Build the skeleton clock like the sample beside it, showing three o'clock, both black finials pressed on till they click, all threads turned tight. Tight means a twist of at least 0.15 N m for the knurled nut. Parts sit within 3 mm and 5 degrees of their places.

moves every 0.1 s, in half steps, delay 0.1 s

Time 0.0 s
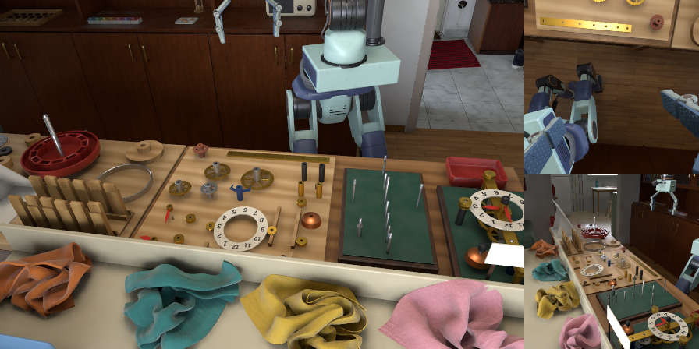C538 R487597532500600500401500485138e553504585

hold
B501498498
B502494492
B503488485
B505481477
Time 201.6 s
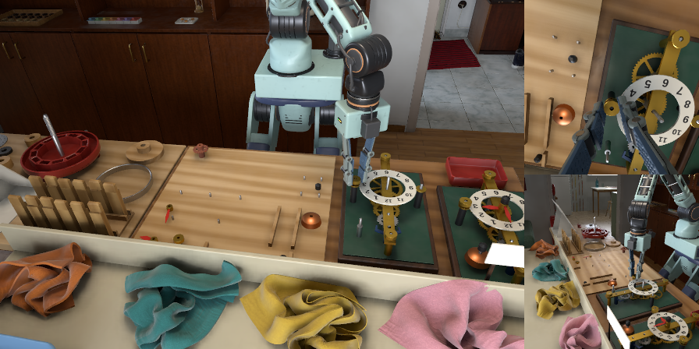C538 R547643434500600501596499528022e506526496

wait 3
R500502500
hold
hold
R499502502500548500500
R499502502500598500500
R499502502500616500500
R499502502500618500500
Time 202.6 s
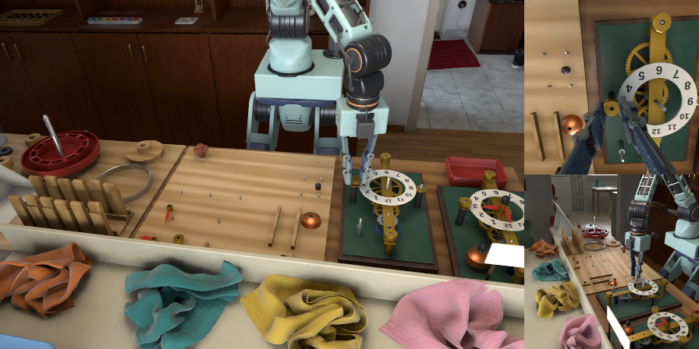C538 R547643434501600500600499492022e509525497

R499502502502618501500e543490511
R499502502502618501500
R499502502501616503500
R499502502502618501500
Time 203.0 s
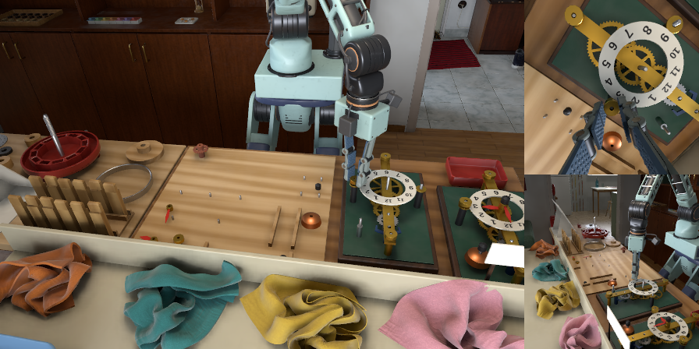C538 R547643434501600500556499417022e517523499

R499502502502618501500
R499502502502616501500
R499502502502616501500
R499502502502618501500
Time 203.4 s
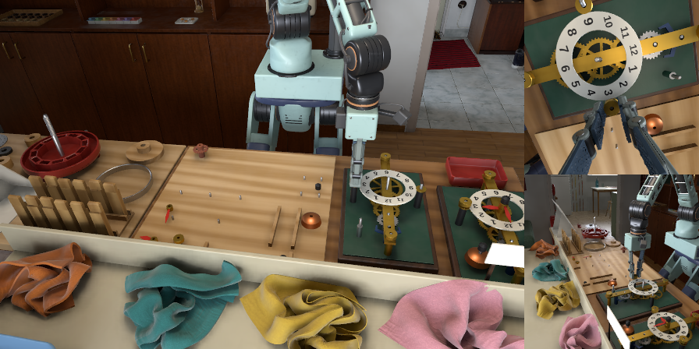C538 R547643433501600500471500404022e524522501

R499502502503616499500
R499502502503618499500
R499502502502618501500
R499502502502616501500
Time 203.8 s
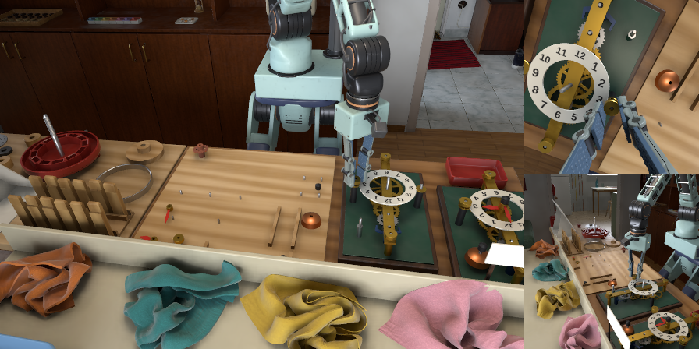C538 R547644433501600500412501453022e531522503

R499502502502616501500
R499502502502616501500
R499502502502616501500e538506508
R501502503500616500500
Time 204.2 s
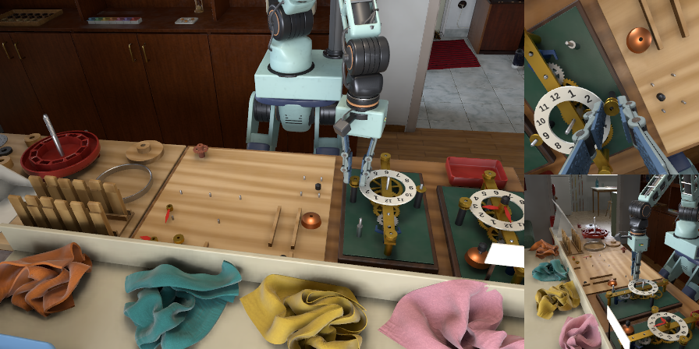C538 R547644433500600500413500549022e538522504

R501502503500616500500
R501502503502616501500
R501502503502616501500
R501502503500618500500
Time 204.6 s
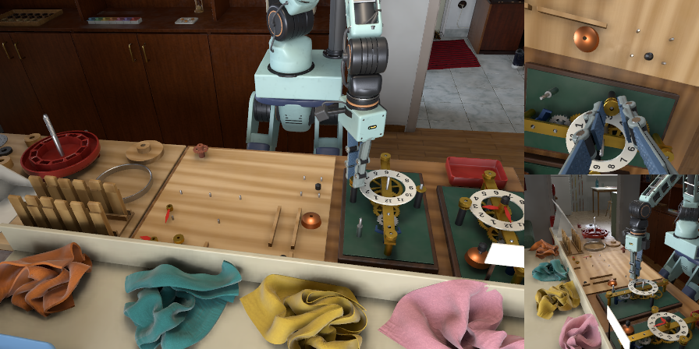C538 R546644433500600500482500598022e545524506

R499502502500616500500
R499502502502616501500e544520505
R500502500502616501500
R500502500502618501500
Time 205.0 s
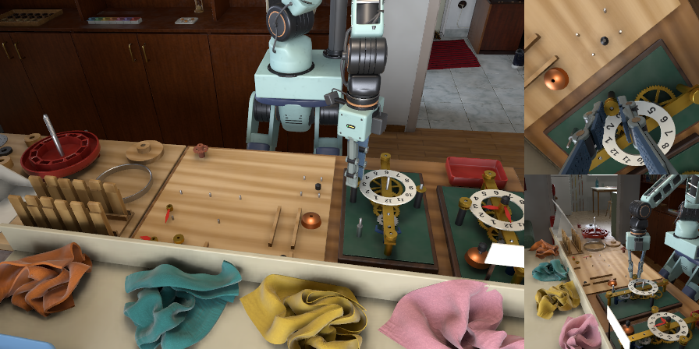C538 R546644434501600500565500576022e553527507

R500502500500616500500
R499502502500608500500e543528507
R500502500502568501500
R500502500502524501500
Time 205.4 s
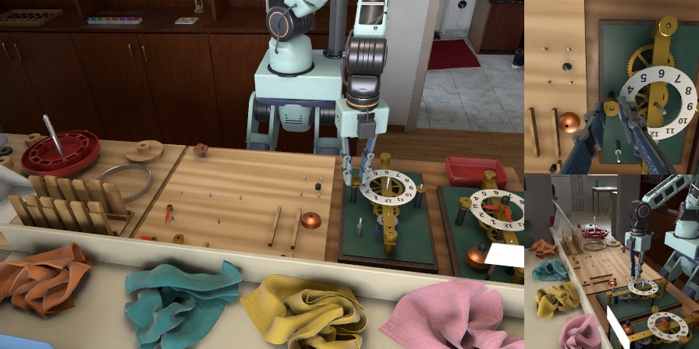C538 R546644434501600500600499499022e562532509

hold
hold
R499502502500500500510
hold
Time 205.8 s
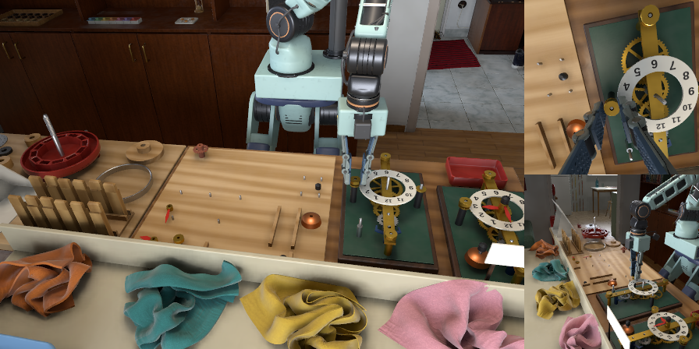C538 R546644434500600500599500488022e564533509

hold
hold
R501500498500472500500
R501500498500426500500
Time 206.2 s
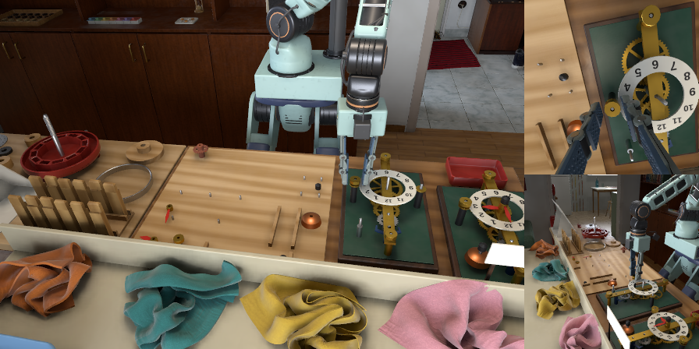C538 R546644434500600501600500491033e564533509

R498498499500394500500
R500498500500384500500
R500500500498384499500
R500500500498384499500
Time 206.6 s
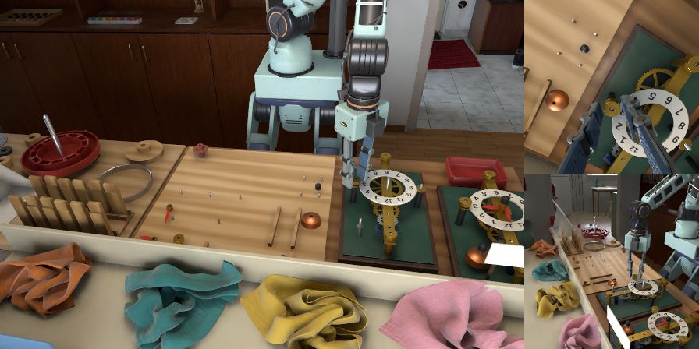C538 R546644434500600501577500564033e557529508

R500500500500384500500
R500500500500386500500e471488493
R500500500500384500500
R500500500500384500500
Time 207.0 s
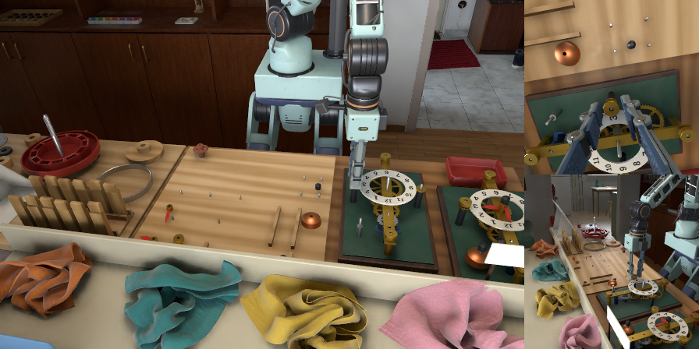C538 R546644434500600500500500600033e549525506

R500500500500384500500
R500498500501384498500
R500498500501384498500
R500500500500386500500
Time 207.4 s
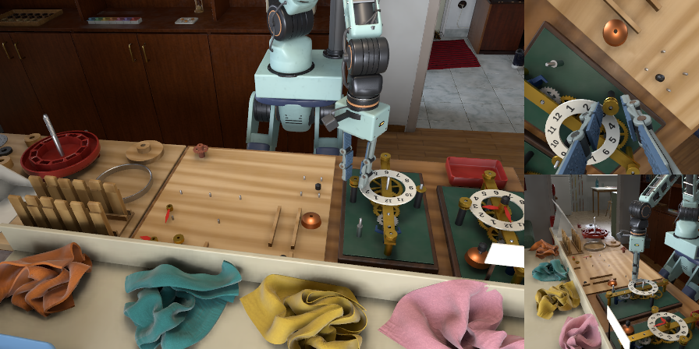C538 R546644434500600501422500563033e542523505

R500500500500386500500
R500500500500384500500
R500500500500384500500
R500500500500384500500
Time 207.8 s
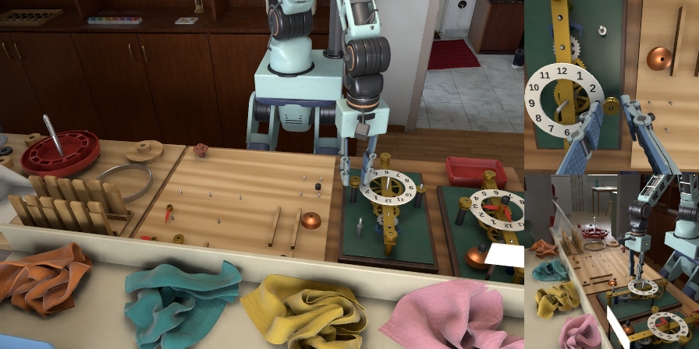C538 R547644434500600500402500480033e534522503

R500500500501384498500
R500500500501384498500e474500492
R500502500500384500500
R500502500500384500500
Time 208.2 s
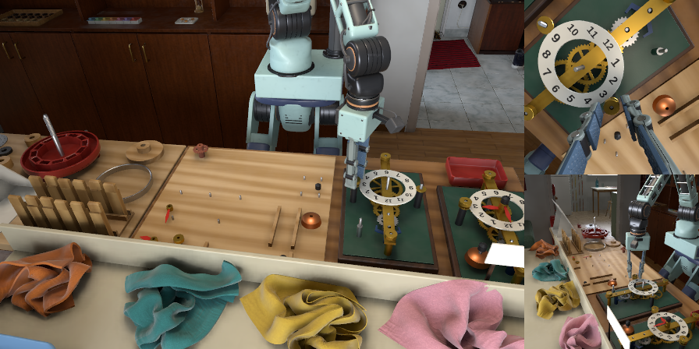C538 R547644434500600501453501412033e528522501

R500500500500384500500
R500498500498384499500
R500500500500384500500
R498500499500386500500
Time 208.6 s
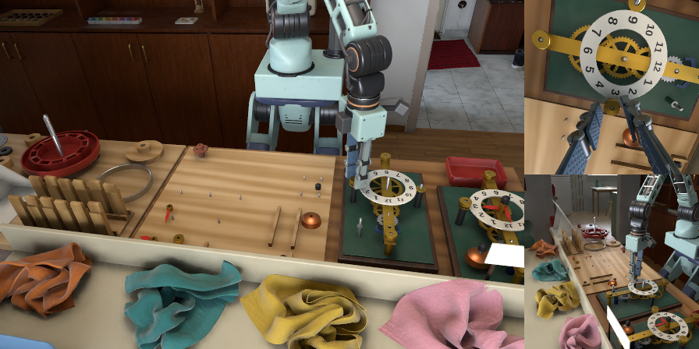C538 R547644434500600500539500408033e521522500

R500500500501386498500
R499500502501384498500
R500500500500382500500
R500500500498382499500
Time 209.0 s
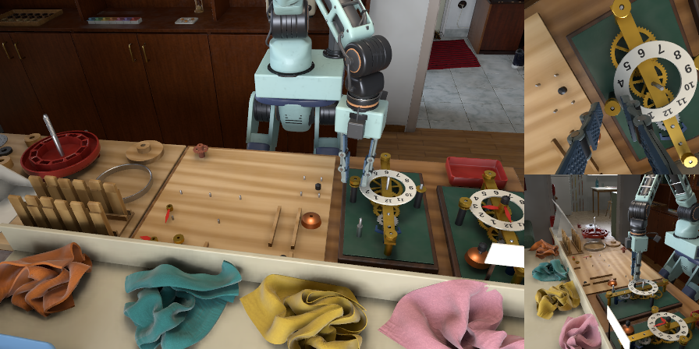C538 R547644434500600501596500471033e513524498

R500500500500410500481e479506496
R500500500500458500500
hold
hold
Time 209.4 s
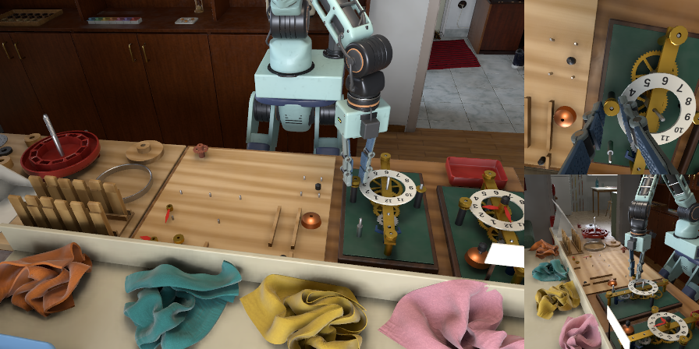C538 R547644434500600500597500523025e509525496

hold
hold
hold
hold
R500500500500548500500
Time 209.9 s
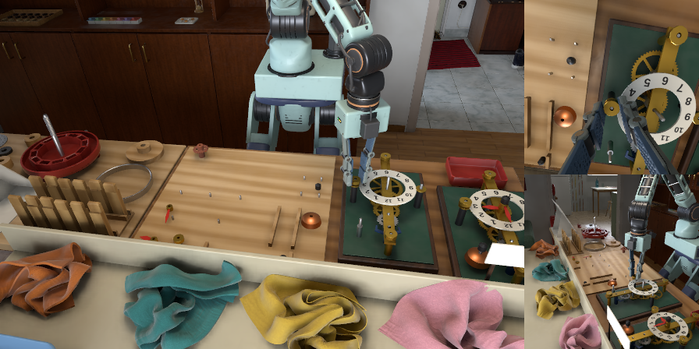C538 R547644434500600500597500523024e509525497

R500500500500594500500
R500500500500610500500
R500500500500610500500
R499500502500610500500
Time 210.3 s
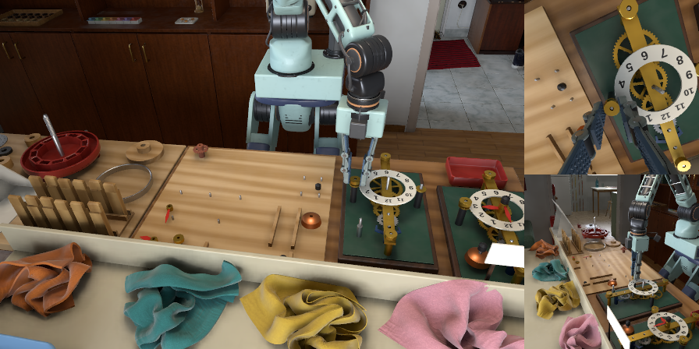C538 R547644434500600500591500458024e513524498

R499500502500610500500
R499500502500612500500
R497500501500610500500
R497500501502612501500
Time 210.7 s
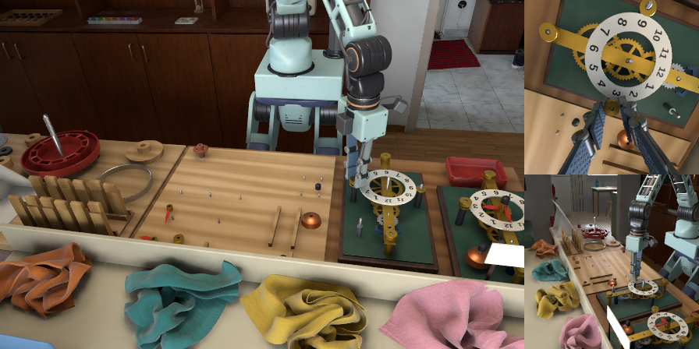C538 R547644434501600500530500404024e520522500

R499500502502612501500
R499500502502610501500e537498510
R499500502502610501500
R499500502502612501500
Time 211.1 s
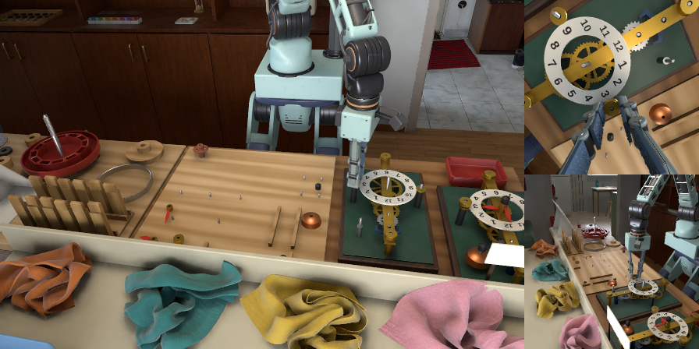C538 R547644433501600500448500415024e526522501

R498500503502610501500
R498500503502612501500
R498500503502612501500
R499500502502610501500
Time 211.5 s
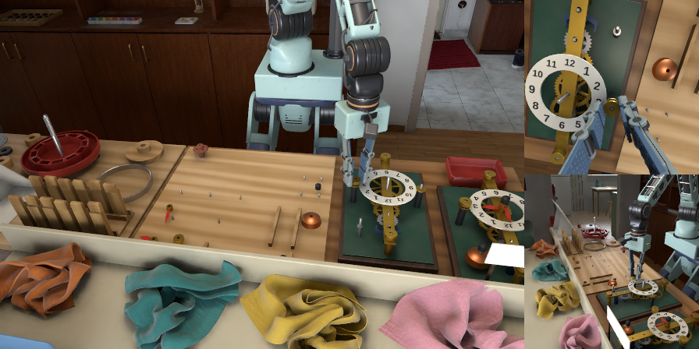C538 R547644433500600500404500472024e533522503

R499500502500610500500
R499500502500612500500
R499500502500610500500
R501500503500610500500
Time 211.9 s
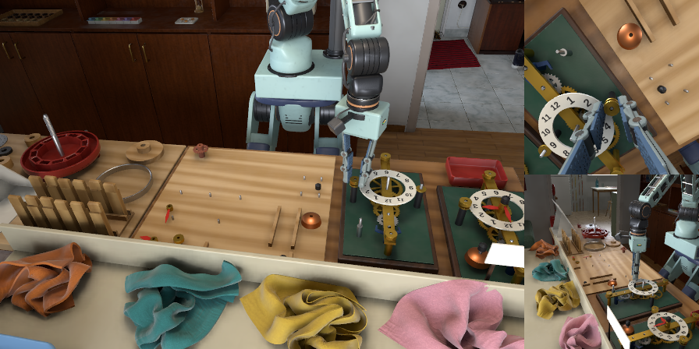C538 R546644433500600500421500562024e540523504

R501500503500612500500e538510508
R501500503500610500500
R501500503500612500500
R501500503500612500500
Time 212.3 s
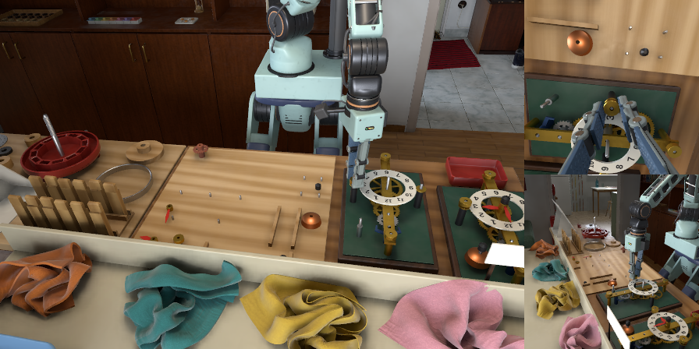C538 R546644433500600500494500600024e547525506

R499500502500612500500
R499500502502610501500
R502500501502610501500
R502500501500612500500e542522506
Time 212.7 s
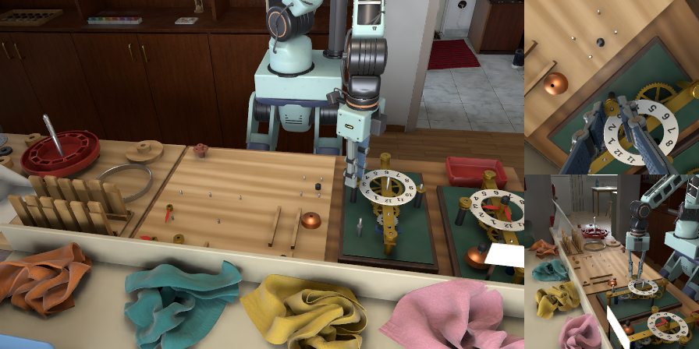C538 R546644434500600501570500571023e554527507

R500500500500606500500
R500500500500566500500
R501500498499526502500
hold
